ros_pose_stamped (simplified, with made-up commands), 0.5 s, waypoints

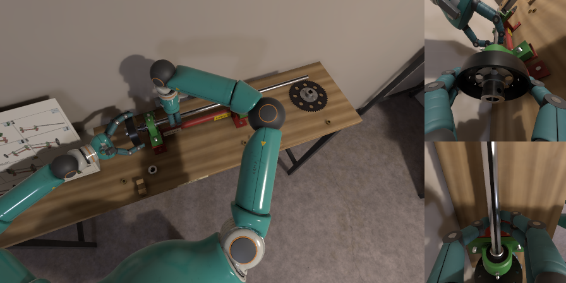R 559 -180 108, 0 2 -100, -100 1 0, 13, tips 0 -16 144, 12 14 145, -12 14 145. L 554 -34 107, 35 -89 -28, -64 -2 -77, 106, tips 0 60 146, 12 -63 148, -12 -64 147. Base. Camera 108 -150 841, 39 -16 -91, -35 -94 1
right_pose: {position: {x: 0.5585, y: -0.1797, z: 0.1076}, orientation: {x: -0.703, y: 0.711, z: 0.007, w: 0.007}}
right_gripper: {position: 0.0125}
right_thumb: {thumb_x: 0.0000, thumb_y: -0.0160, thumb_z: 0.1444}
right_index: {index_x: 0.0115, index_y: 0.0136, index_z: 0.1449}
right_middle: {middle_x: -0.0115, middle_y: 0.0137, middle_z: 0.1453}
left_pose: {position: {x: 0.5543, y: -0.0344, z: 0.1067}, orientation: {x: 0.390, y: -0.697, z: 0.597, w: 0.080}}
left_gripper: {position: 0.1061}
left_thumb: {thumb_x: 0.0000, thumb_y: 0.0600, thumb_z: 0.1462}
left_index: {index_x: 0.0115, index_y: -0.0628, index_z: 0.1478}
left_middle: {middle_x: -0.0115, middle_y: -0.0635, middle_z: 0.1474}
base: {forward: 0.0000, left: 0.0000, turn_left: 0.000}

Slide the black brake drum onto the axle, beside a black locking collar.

right_pose: {position: {x: 0.5577, y: -0.1695, z: 0.1086}, orientation: {x: -0.703, y: 0.711, z: 0.007, w: 0.008}}
right_gripper: {position: 0.0000}
right_thumb: {thumb_x: 0.0000, thumb_y: 0.0080, thumb_z: 0.1324}
right_index: {index_x: 0.0115, index_y: -0.0034, index_z: 0.1389}
right_middle: {middle_x: -0.0115, middle_y: -0.0033, middle_z: 0.1382}
left_pose: {position: {x: 0.5542, y: -0.0342, z: 0.1077}, orientation: {x: 0.390, y: -0.697, z: 0.597, w: 0.079}}
left_gripper: {position: 0.0912}
left_thumb: {thumb_x: 0.0000, thumb_y: 0.0225, thumb_z: 0.1449}
left_index: {index_x: 0.0115, index_y: -0.0392, index_z: 0.1500}
left_middle: {middle_x: -0.0115, middle_y: -0.0395, middle_z: 0.1495}
base: {forward: 0.0000, left: -0.0002, turn_left: 0.000}
